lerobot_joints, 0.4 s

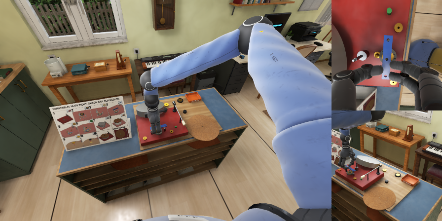R joints 98 18 -117 109 -64 -1 -11, 664 -3 971, 1 0 -100, -99 -17 0, 13, tips 0 -19 159, 15 16 160, -15 16 160. Torso joints 858. Base. Head -7 46. Camera 139 -13 1675, 69 -8 -72, -12 -99 0
{"j1.pos": 97.6, "j2.pos": 18.4, "j3.pos": -117.3, "j4.pos": 108.6, "j5.pos": -64.5, "j6.pos": -1.4, "j7.pos": -11.4, "grip.pos": 8, "thumb_x.pos": 0.0, "thumb_y.pos": -19.4, "thumb_z.pos": 158.9, "index_x.pos": 15.2, "index_y.pos": 15.6, "index_z.pos": 159.9, "middle_x.pos": -15.2, "middle_y.pos": 15.5, "middle_z.pos": 160.0, "t1.pos": 858.3, "forward.pos": 0.0, "left.pos": 0.0, "turn_left.pos": 0.0, "pan.pos": -6.8, "tilt.pos": 45.8}

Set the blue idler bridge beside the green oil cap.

{"j1.pos": 99.8, "j2.pos": 23.5, "j3.pos": -119.1, "j4.pos": 105.3, "j5.pos": -63.8, "j6.pos": 1.8, "j7.pos": -19.6, "grip.pos": 0, "thumb_x.pos": 0.0, "thumb_y.pos": -14.2, "thumb_z.pos": 155.3, "index_x.pos": 15.2, "index_y.pos": 10.3, "index_z.pos": 157.2, "middle_x.pos": -15.2, "middle_y.pos": 10.0, "middle_z.pos": 157.5, "t1.pos": 857.2, "forward.pos": 0.0, "left.pos": 0.0, "turn_left.pos": 0.0, "pan.pos": -6.7, "tilt.pos": 45.8}
